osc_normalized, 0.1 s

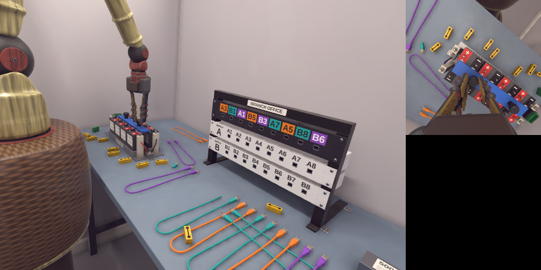R 490 103 149, 0 0 -100, -48 88 0, 26. Base. Camera -89 -748 440, 73 60 -33, 65 -75 9

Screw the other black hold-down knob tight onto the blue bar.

[0.000, 0.000, 0.000, 0.000, 0.000, 0.000, 0.38, 0.000, 0.000, 0.000]
